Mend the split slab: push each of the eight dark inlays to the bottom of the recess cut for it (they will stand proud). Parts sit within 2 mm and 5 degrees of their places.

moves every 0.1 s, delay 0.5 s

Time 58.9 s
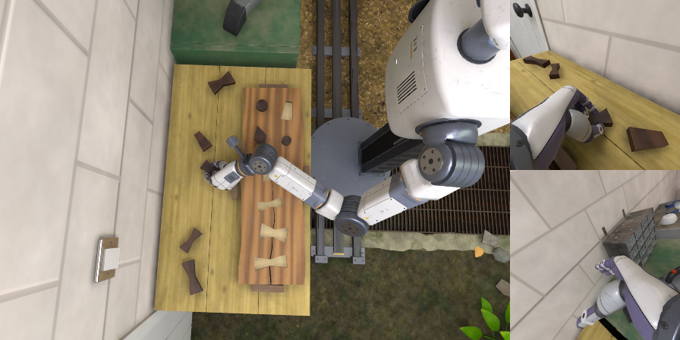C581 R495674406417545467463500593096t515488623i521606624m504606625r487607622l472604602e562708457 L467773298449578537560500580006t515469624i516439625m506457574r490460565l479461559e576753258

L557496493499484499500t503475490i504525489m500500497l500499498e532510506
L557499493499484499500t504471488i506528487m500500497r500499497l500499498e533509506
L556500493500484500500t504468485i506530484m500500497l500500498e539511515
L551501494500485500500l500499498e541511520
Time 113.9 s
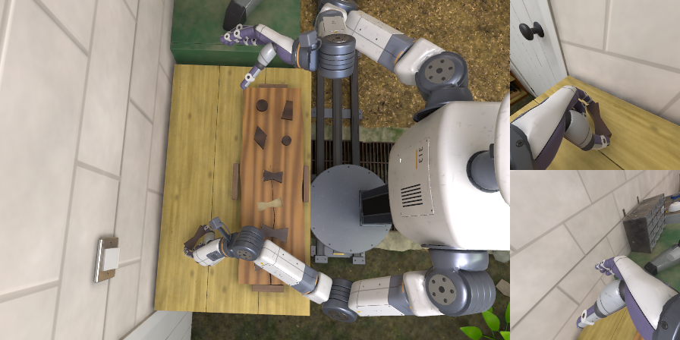C581 R492674341417545467463500593096t515488623i521606624m504606625r487607622l472604602e558708392 L460762243458581541570500571046t515495625i514411625m507457566r490459558l479459552e564749198

L548500522500516499500e520501485
L547499521499516499500e518500486
L545499520499515499500e516500488
L541501518500514499500e514500490
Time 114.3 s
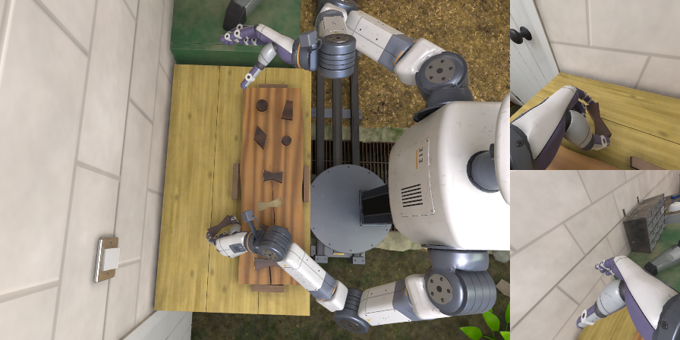C581 R492674341417545467463500593096t515488623i521606624m504606625r487607622l472604602e558708392 L477759250468582548583500556046t515495625i514411625m507457563r490458557l478459552e573752190

L534504515500511499500e513500492
L523507511500507500500
L512510506
L504509502
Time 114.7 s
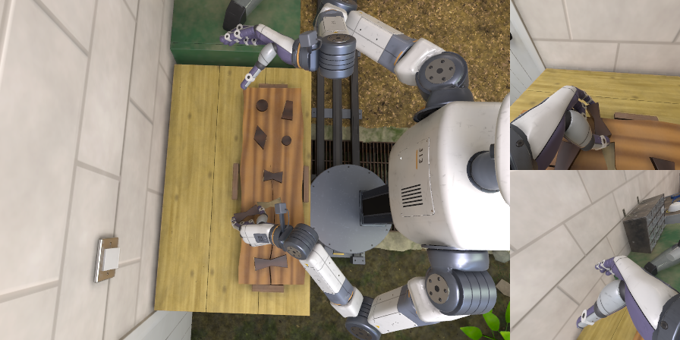C581 R492674341417545467463500593096t515488623i521606624m504606625r487607622l472604602e558708392 L499759261481583553594499534047t515495625i514411625m507456563r490458556l478458551e582752185

L501505500
hold
hold
L499500499499501501500
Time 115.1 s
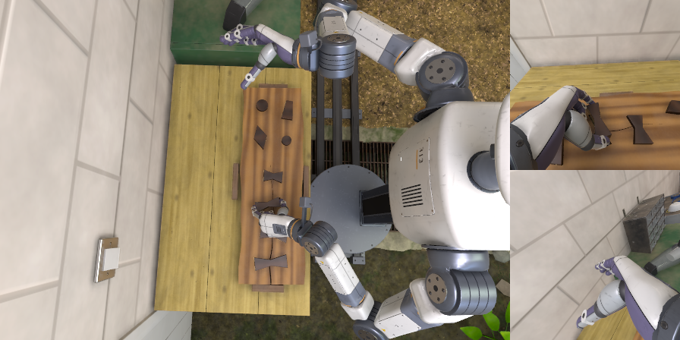C581 R492674341417545467463500593096t515488623i521606624m504606625r487607622l472604602e558708392 L514760267490583555598499519047t515495625i514411625m507456563r490458556l478458551e587752182

L499501498499502502500
L499502498499501502500
hold
hold
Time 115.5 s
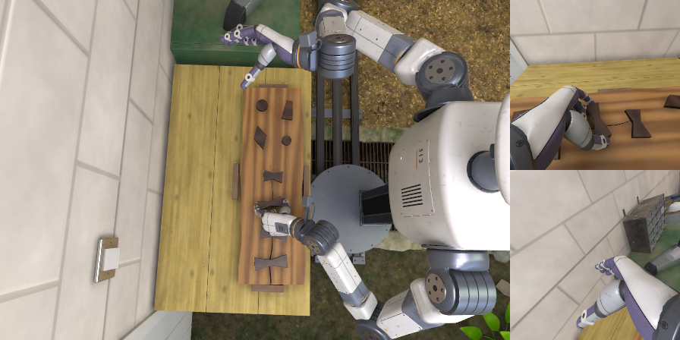C581 R492674341417545467463500593096t515488623i521606624m504606625r487607622l472604602e558708392 L515762268491583555598499519047t515495625i514411625m507456563r490458556l478458551e589753182

Lt501458492m500499500r500499499
hold
hold
L501501500499500500500
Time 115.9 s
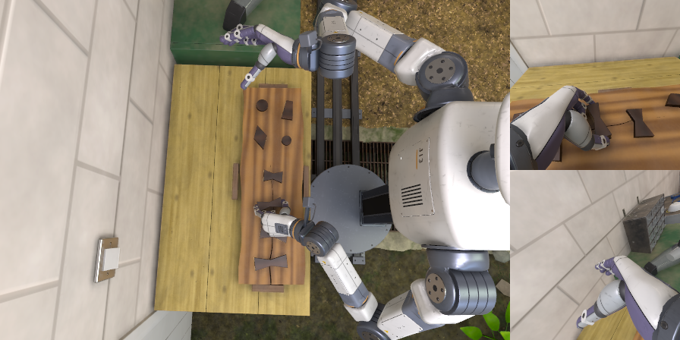C581 R492674341417545467463499593096t515488623i521606624m504606625r487607622l472604602e558708392 L515763267490583554599501517047t515495625i514411625m507456563r490458556l478458551e589752180

L501502501498500501500
L501503501
L500504500
L500507499
L500511498
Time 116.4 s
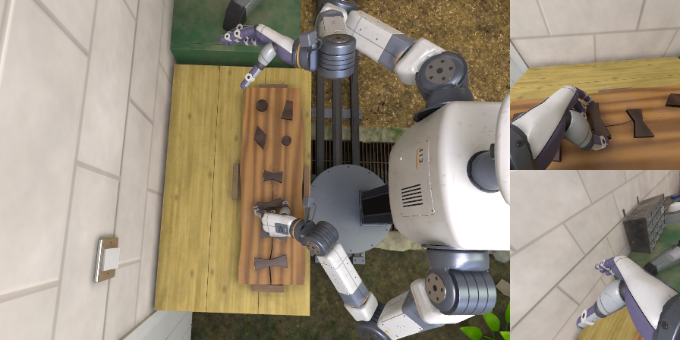C581 R492674341417545467463500593096t515488623i521606624m504606625r487607622l472604602e558708392 L515763267489583554598501517047t514495625i515411625m507455563r490457556l478458551e589752181

L501514498
L500517498
L500515499t502458492
hold
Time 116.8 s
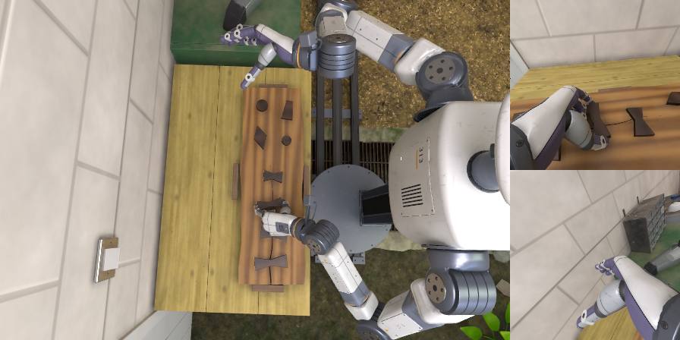C581 R492674341417545467463500593096t515488623i521606624m504606625r487607622l472604602e558708392 L515764267489584553598502517047t514495625i515411625m507455563r490457556l478458551e590753181

hold
hold
hold
L500505501499500499500t498478499i501522499
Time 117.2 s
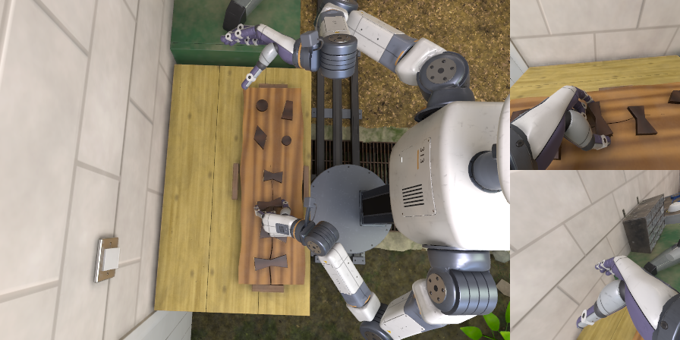C581 R493673341417545467463499593096t515488623i521606624m504606625r487607622l472604602e558708392 L515765266488584554599503517047t518495625i515411626m507455563r490457556l478458551e591752180

L500498501500500500500t499500500i500500501
L499496502t500502500i500498500
L499495502t501504500i500496500
Lt500507500i500494500m500501503r500501502l500501501
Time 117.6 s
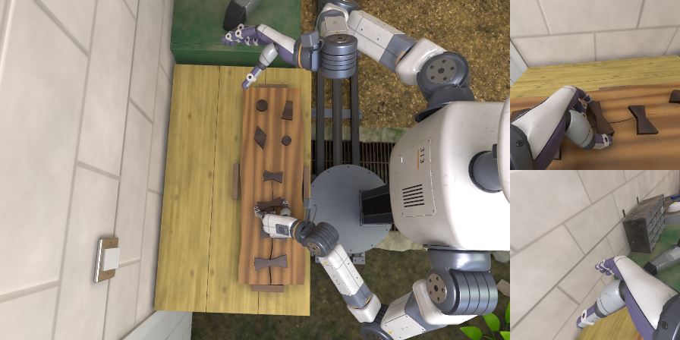C581 R493674341417545467463499593096t515488623i521606624m504606625r487607622l472604602e558708392 L515766266488583554599503517047t521495625i515411626m507455563r490457556l478458551e592752180

Lt497506500i500495500m500501507r500503503l501503503
Lt496502500i500499500m500502507r500501505l500501504
Lt496499500m500501507r500501503l500501503
Lm500500505r500499505l500499504
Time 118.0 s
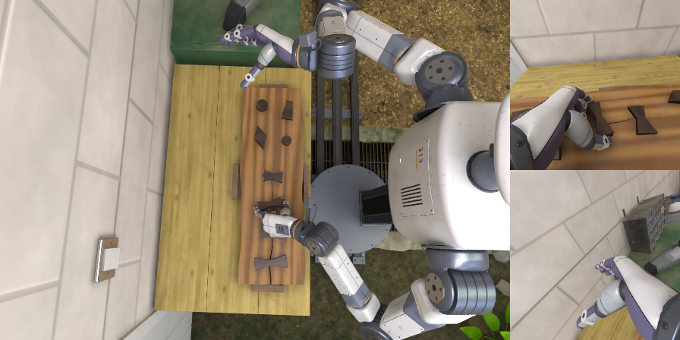C581 R492674341417545467463500593096t515488623i521606624m504606625r487607622l472604602e558708392 L515765267488584554599503517050t520497625i515409626m507455563r490457556l478458551e592753180

Lr500501505l501501504
Ll501501504
Lt499496500i500503500r500501503
Lr500500501
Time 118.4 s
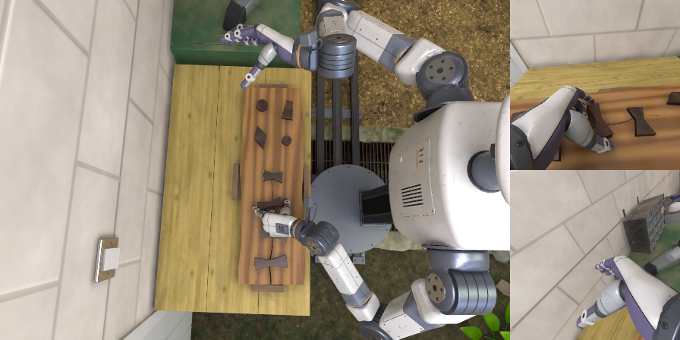C581 R492674341417545467463500593096t515488623i521606624m504606625r487607622l472604602e558708392 L515764267488583554599503517059t518504625i515404626m507456569r490459559l478460554e591753180

Li500503500
Lt500497500i500503500
Lt500497500
Lt500502500i500503500
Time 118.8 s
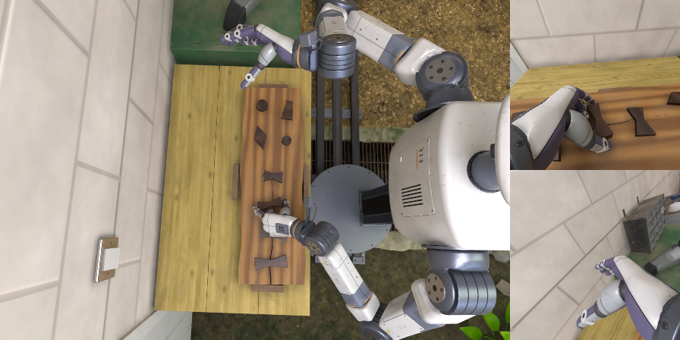C581 R492674341417545467463500593096t515488623i521606624m504606625r487607622l472604602e558708392 L515764267488583554599503517057t516502625i515405626m507456574r490459564l479460558e591753180

L500500500t500493500i500506500
Lt501475499i501523499m500500498r500500498l500500498
Lt502459494i503538494m500500497r500500497
Lt503456492i504542492m500500497l501500497
Lt503455491i504544490m500500497r500500497
Lm500500497r500500497l501499497
Lt504456491m500500497r500500497
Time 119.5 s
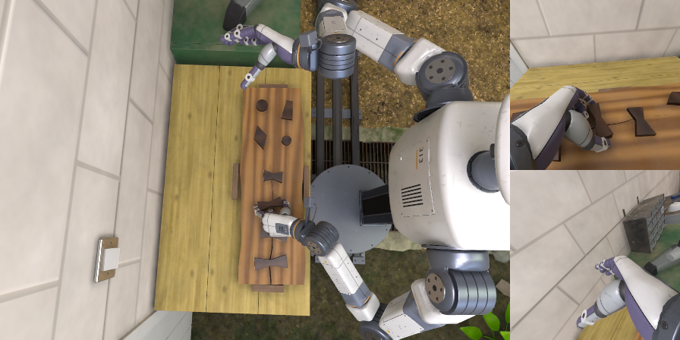C581 R492674341417545467463500593096t515488623i521606624m504606625r487607622l472604602e558708392 L515764267488583554599503517051t515499625i515410626m507456574r490460566l479461559e591753180

Lm500500497r500500497l500500498
Lm500500497r500500497l500500498
hold
Lm500500497r500499498l500499498
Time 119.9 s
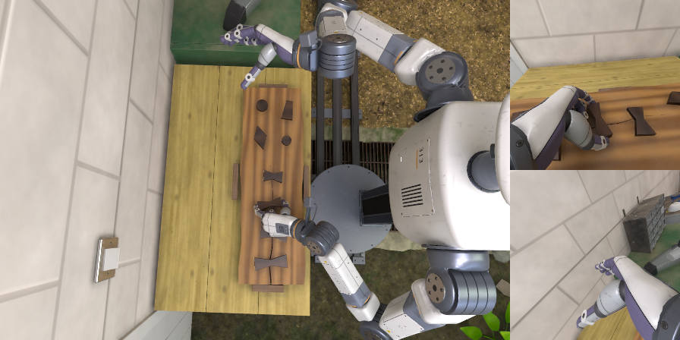C581 R492674341417545467463499593096t515488623i521606624m504606625r487607622l472604602e558708392 L515764267488583554599503517047t514495625i516411626m507456570r490460563l479461556e591753180

L500500500501500500500
L500503498506500501500
L500507497510501501500t504456491m500499499r499499499l500499499
L500509497508501500500
L500511497e505497493
L500513498r500498499e504499496
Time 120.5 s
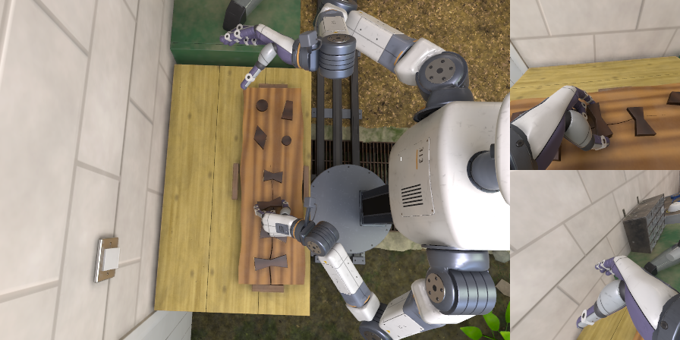C581 R492674341417545467463500593096t515488623i521606624m504606625r487607622l472604602e558708392 L515764267488583554599503517047t515495625i516411626m507456565r491460558l479460552e591753180

L500515498e504500498
Le504501500
hold
L500512500
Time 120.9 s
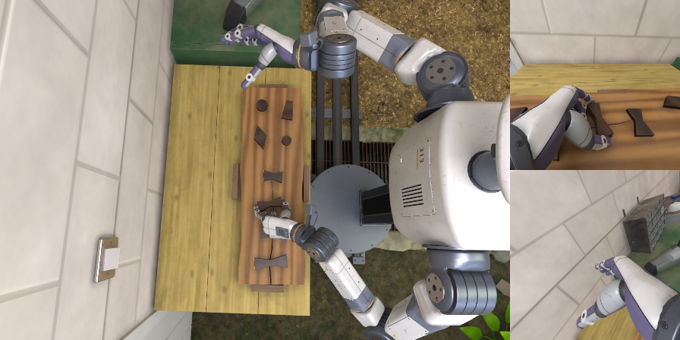C581 R493674341417545467463499593096t515488623i521606624m504606625r487607622l472604602e558708392 L515765267488578561599503516047t516496625i516411626m507456563r490459557l478459551e595751177

hold
hold
L500504500499500499500
L500497500500500500500
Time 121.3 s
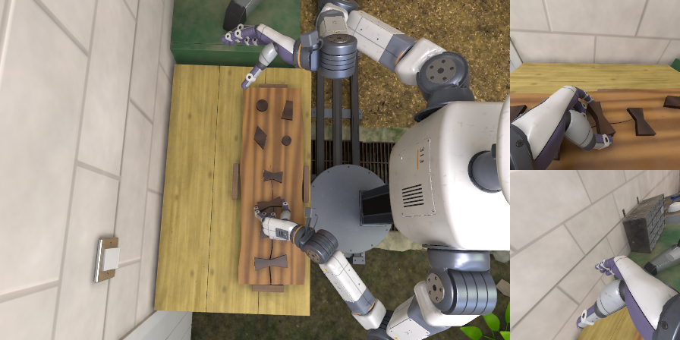C581 R493673341417545467463499593096t515488623i521606624m504606625r487607622l472604602e558708392 L515766266487576563599503516047t521496625i517412626m507455563r490457556l478459551e596751176

L500494500
L500491499
L500490500499500500500t502455491
L500490501499499499500
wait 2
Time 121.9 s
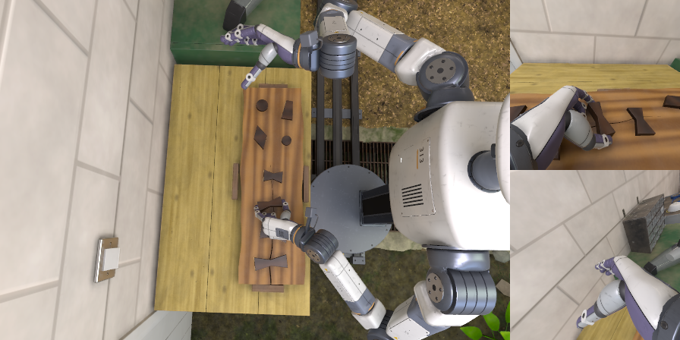C581 R492674341417545467463500593096t515488623i521606624m504606625r487607622l472604602e558708392 L515766266488577563599503515047t520495625i516412625m507455563r490457556l478459551e596751176

hold
Lt504455491i504543491
L500500500
L499501503501501500500
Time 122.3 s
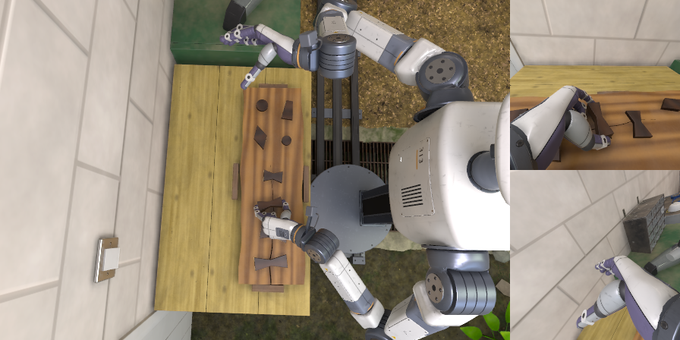C581 R493673341417545467463499593096t515488623i521606624m504606625r487607622l472604602e558707392 L515763266488577562599503516047t517495625i515411625m507455563r490457556l478459551e594751177

L498502508504501501500
L498503511506501501500
L498505512506500501500e503503505
L498506510505500501500e502503504
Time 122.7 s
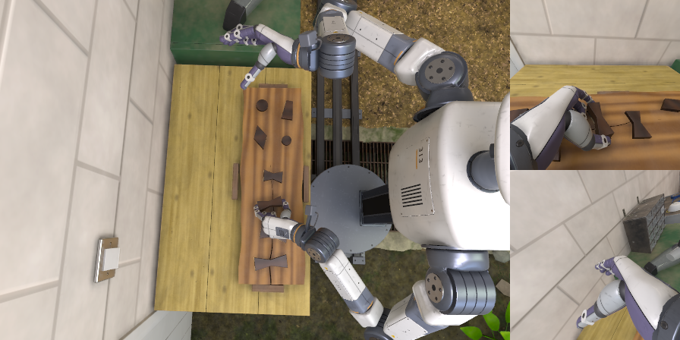C581 R492674341417545467463500593096t515488623i521606624m504606625r487607622l472604602e558708392 L515762266488577562599502517047t518495625i516411625m507455563r490457556l478459551e594751177

L499506506t504455491
L500504503
L500502501
hold
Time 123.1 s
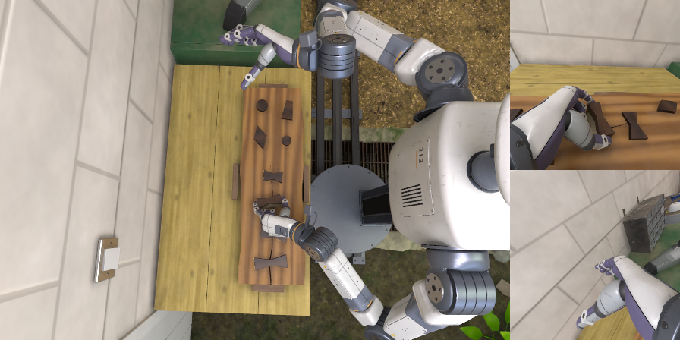C581 R492674341417545467463500593096t515488623i521606624m504606625r487607622l472604602e558708392 L514763269488574566599502516047t519495625i517411626m507455563r490457556l478459551e594752178

hold
Lt502465495i501533495
Lt501488500i500511500
Lt500501500i501499500
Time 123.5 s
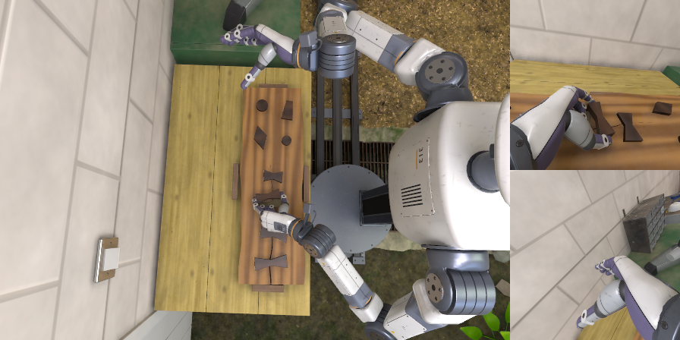C581 R492674341417545467463499593096t515488623i521606624m504606625r487607622l472604602e558708392 L514765272487571569599503516047t520495625i517412626m507455563r490457556l478459551e595753180

Lt499503500i501497500
Lt499505500i500495500
Lt497507500i499492500m500501505r500502504l500500503
Lt496505500i499495500m500502507r500501503l500501503
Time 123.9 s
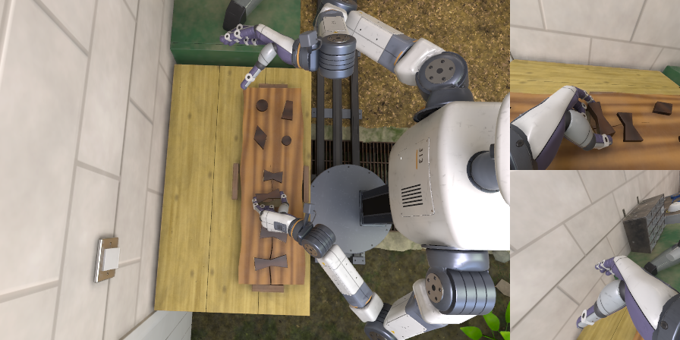C581 R492674341417545467463500593096t515488623i521606624m504606625r487607622l472604602e558708392 L514765272487571569599503516047t521496625i516412626m507455563r490457556l478459551e595753180

Lt496501500i499499500m500502508r500502507l501502506
Lm500500506r500501504l500501503
L500499501497500499500t498499500m500499504r500500504
L500497502493500498500r500500502l500500502
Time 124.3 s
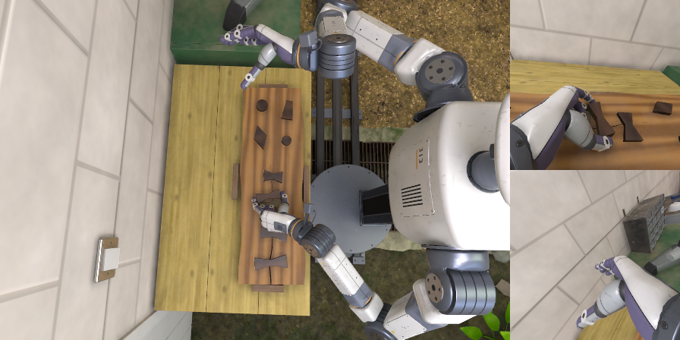C581 R492674341417545467463500593096t515488623i521606624m504606625r487607622l472604602e558708392 L514765272487571569599503516052t521499625i517409625m507455563r490457556l478459551e595753180

L500495502490500497500r500500502
L500495502490500497500m500500501r500500502
L500497501493500498500r500500502l500500501
Lr500501501l500500501
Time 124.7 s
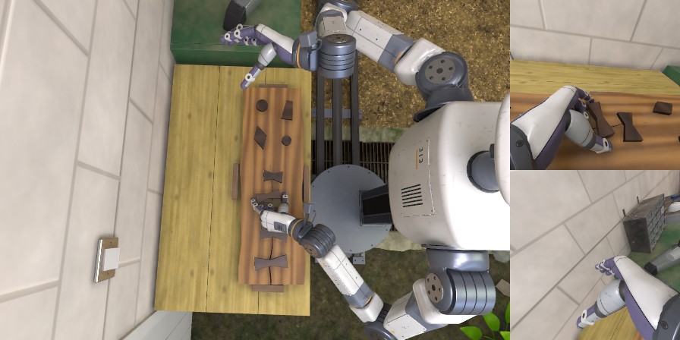C581 R492674341417545467463500593096t515488623i521606624m504606625r487607622l472604602e558708392 L514765272487571569599503516059t517504625i516403625m507458571r490459561l479460556e595753180

hold
hold
L500500501500498500500t500496500i500505500l501501501
L500500502500496500500
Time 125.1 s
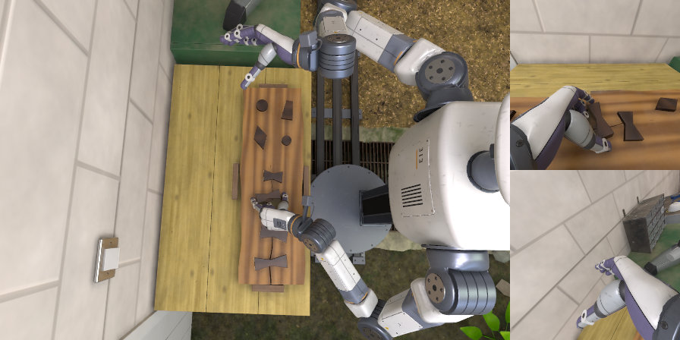C581 R492674341417545467463500593096t515488623i521606624m504606625r487607622l472604602e558708392 L514764273490579560599501516058t515503625i515404625m507456574r490459565l478460558e590754183

Li500504500
Lt500497500i500504500
L500500500t500497500i500504500
Lt500496500i499500500
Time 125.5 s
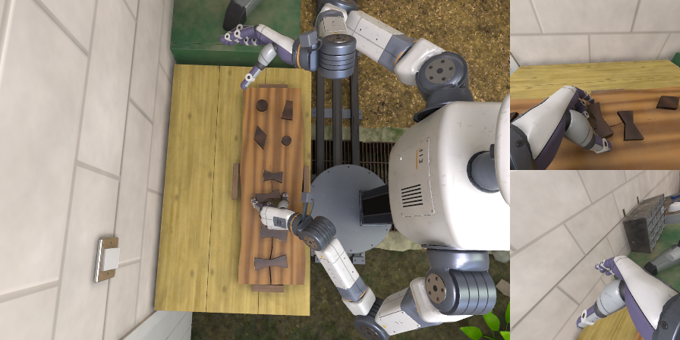C581 R492674341417545467463499593096t515488623i521606624m504606625r487607622l472604602e558708392 L514764273490581558599501516058t515503625i515404626m507456574r490460566l478460559e588754184

Lt500487500i500513500m500500499r500500499l500499499
Lt501471499i502529498m500500497r500500497l500500497
Lt502459494i504542492l501500497
Lm500500497r500500497l501500497
Lt503459493i504542492m500500497r500500497l501499497
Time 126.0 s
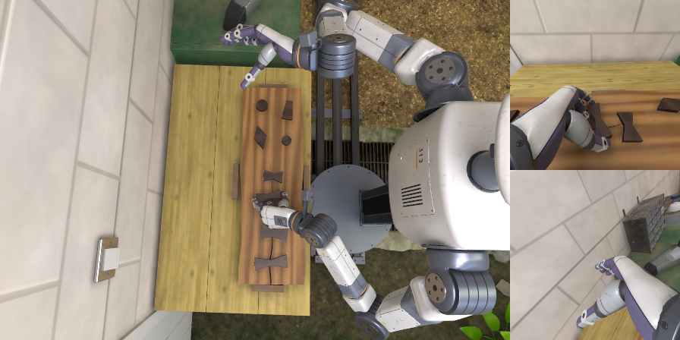C581 R492674341417545467463500593096t515488623i521606624m504606625r487607622l472604602e558708392 L514764273488581558598501519050t515499625i515410625m507456574r490460566l479461560e589755186

Lt503458493m500500497r500500497
Lm500500497r500500497l500500498
L500499500m500500497r500500497l500500498
L500497499
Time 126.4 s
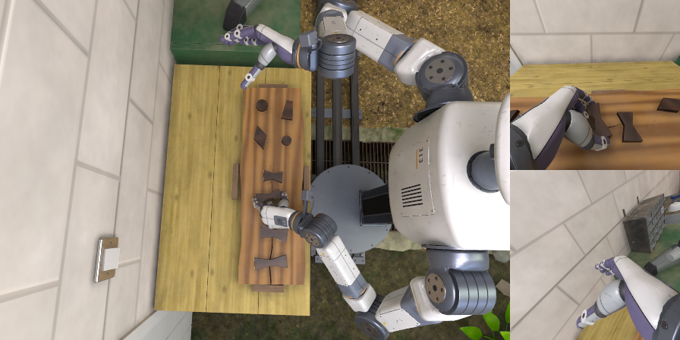C581 R492674341417545467463500593096t515488623i521606624m504606625r487607622l472604602e558708392 L514764273488581558598501519047t515496625i515411626m507456572r490460563l479461557e589755186

L500496496m500500497r500499498l500499498
L501497490
L502498486
L502500485m500499498r499499499l500499499
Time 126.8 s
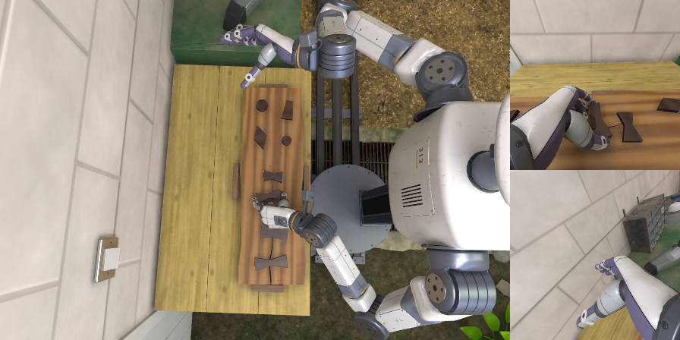C581 R492674341417545467463500593096t515488623i521606624m504606625r487607622l472604602e558708392 L514764273488581558598501519047t515496625i517412626m507456568r490460560l479460554e589755186

L501502488
hold
L500501499t505459492r500498499
hold
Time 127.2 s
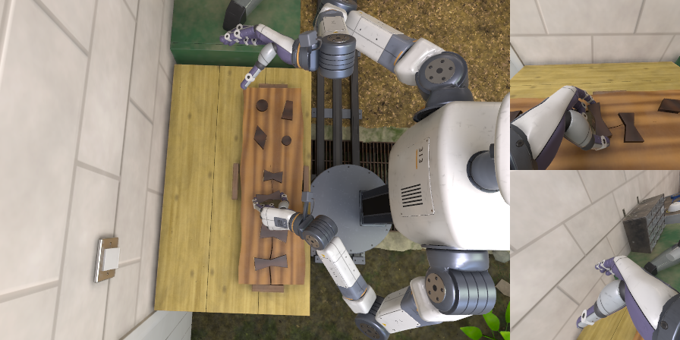C581 R492674341417545467463500593096t515488623i521606624m504606625r487607622l472604602e558708392 L514763271488581558598501519047t515496625i517412626m507456565r491460557l479460552e589754184

hold
hold
hold
L501501500500499499500
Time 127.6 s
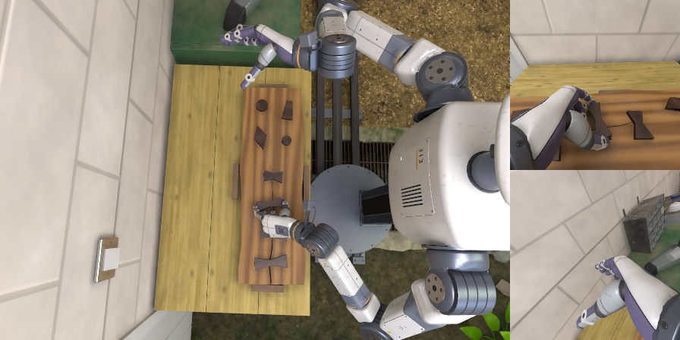C581 R492674341417545467463499593096t515488623i521606624m504606625r487607622l472604602e558708392 L514763267488581558598501519047t515496625i517412626m507455563r490459557l478459551e591753180

L502502500500499498500
hold
L500502500
L500503500
L500503500
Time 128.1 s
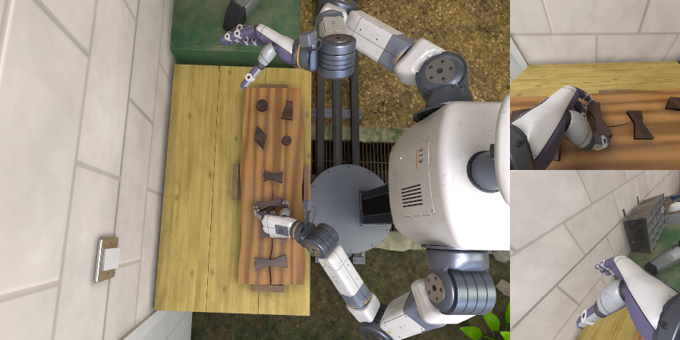C581 R492674341417545467463499593096t515488623i521606624m504606625r487607622l472604602e558708392 L514763267488581558598501519047t516496625i517412626m507455563r490457556l478459551e592753180

L500502500
hold
hold
hold
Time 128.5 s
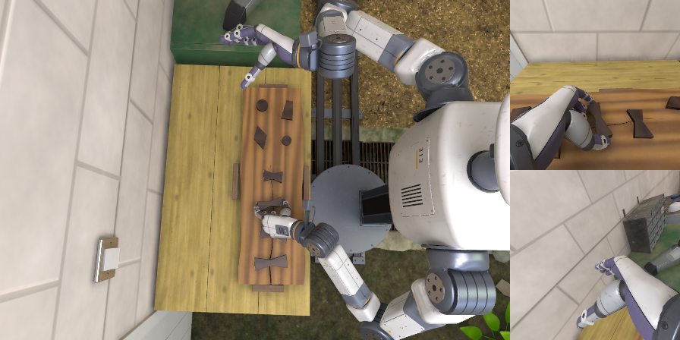C581 R492674341417545467463500593096t515488623i521606624m504606625r487607622l472604602e558708392 L515764267489581558598499520047t517496625i517412626m507455563r490457556l478459551e592753180

L500504499
L501507499
L501509498
L501512498
L501514498e503499497
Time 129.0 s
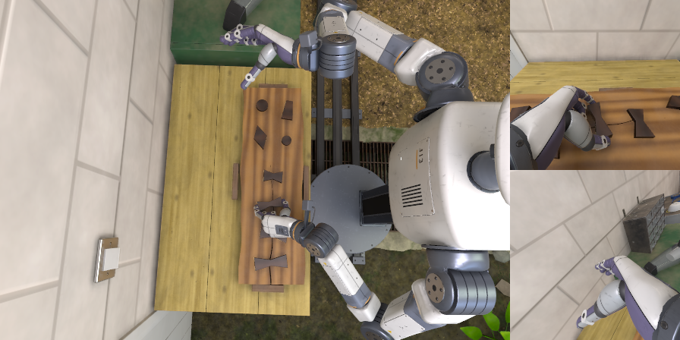C581 R492674341417545467463499593096t515488623i521606624m504606625r487607622l472604602e558708392 L515764267489581558598499520047t517496625i517411626m507455563r490457556l478459551e592753180

L501514498
L501514499t498459493i500542491
hold
hold
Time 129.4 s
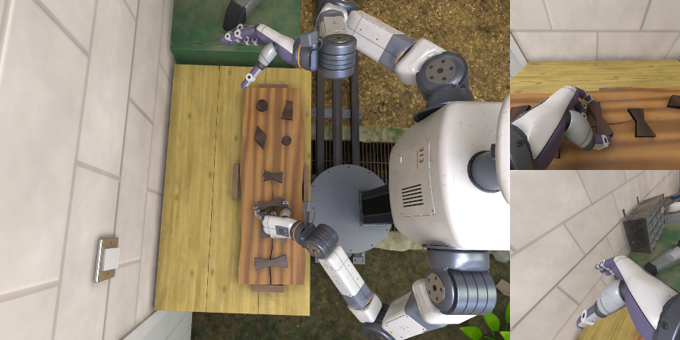C581 R493674341417545467463499593096t515488623i521606624m504606625r487607622l472604602e558708392 L515765266489581558598500519047t519495624i518411626m507455563r490457556l478459551e593753180

L500508499499500498500t499479499i499522499
L501503500500500499500t501500500i501500500
L501501500t500502500i501498500
L501498500t500504500i501496500
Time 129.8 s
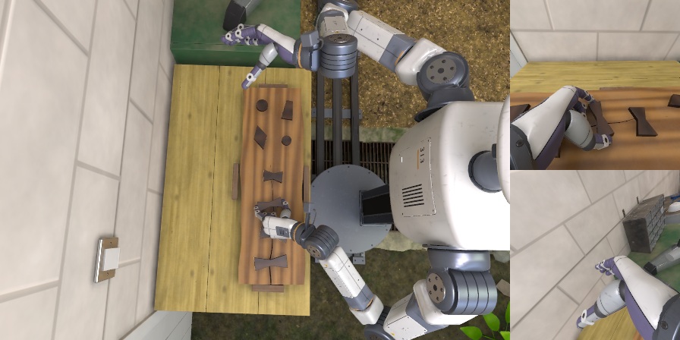C581 R493674341417545467463499593096t515488623i521606624m504606625r487607622l472604602e558708392 L515766266488580559598501519047t520495625i519411626m507455563r490457556l478459551e594752178

L501491500500499498500t498510499i499492500m500501503r500501502l500501501
L500485501500500496500t496508500i497492500m500501506r500503503l501503503
L500487501t496504500i496498500r500502506l500502505
L501492500500500498500t497499501m500500506r500501504
L501496500t498498500m500500506l500500502
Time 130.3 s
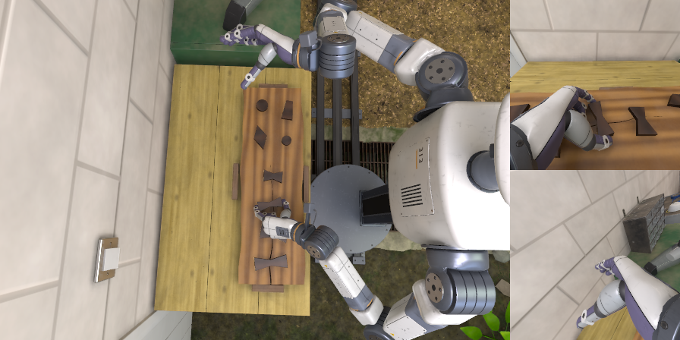C581 R492674341417545467463500593096t515488623i521606624m504606625r487607622l472604602e558708392 L515766266488580559598501519050t521497624i519409626m507455563r490457556l478459551e594752178

Lr500500502l501500502
hold
Lr500500502
Lr500500502l500500502
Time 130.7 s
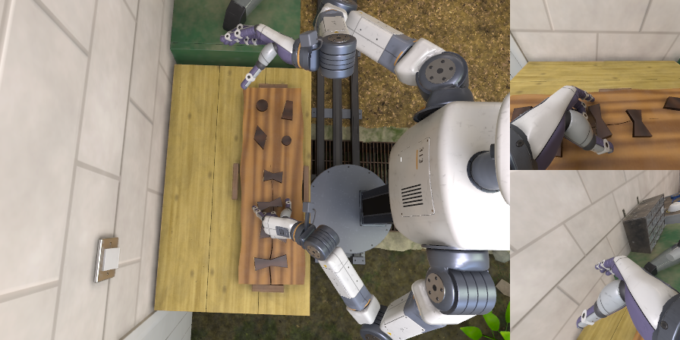C581 R492674341417545467463500593096t515488623i521606624m504606625r487607622l472604602e558708392 L516762266491580559598497519062t517506624i517400626m507456568r490460559l479461554e591752179

L501500500t500488500i500510499r500500503l500500502
L502500500501500499500t500487500l500500502
L503499501t500488500i500510500
L503499501500500499500t500489500i500513500
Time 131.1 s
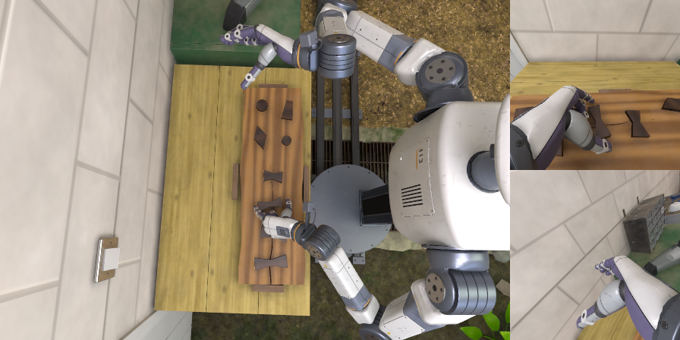C581 R492674341417545467463500593096t515488623i521606624m504606625r487607622l472604602e558708392 L516761266491580559598496519059t515504624i515403626m507456574r490460563l479461557e590752179

L504500501t500489500i500513500
L504500501500500499500t500490500i500511500
L504500501t500492500
L504499501t500499500i500503500
L504500501500500499500t500498500
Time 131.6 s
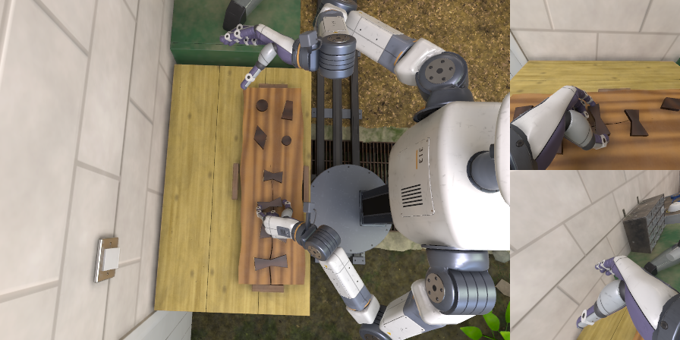C581 R492674341417545467463499593096t515488623i521606624m504606625r487607622l472604602e558708392 L517761266492580560598495519040t515491624i515415625m507456574r490460566l479461560e591752179

L504500501t500494499i500509499r500500499l500500499
L503500502t500499500i500501500r499500500l501500500
L503500501t499500500r499500500
L504500501500500499500t500502500r500500501
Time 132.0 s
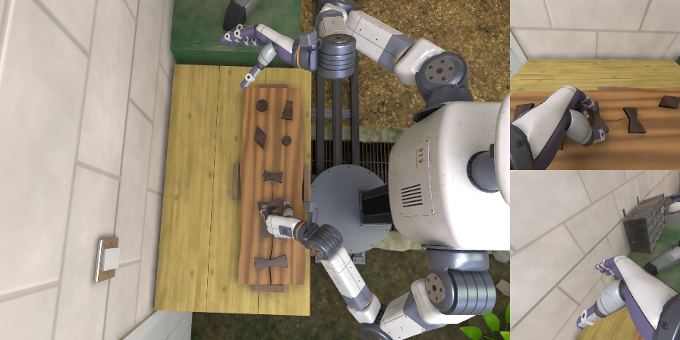C581 R492674341417545467463500593096t515488623i521606624m504606625r487607622l472604602e558708392 L518761267493580560598494519022t515479625i515428626m507456574r490460566l479461560e591752180

L504500501
L504500501501500499500
L504501501
L503503501
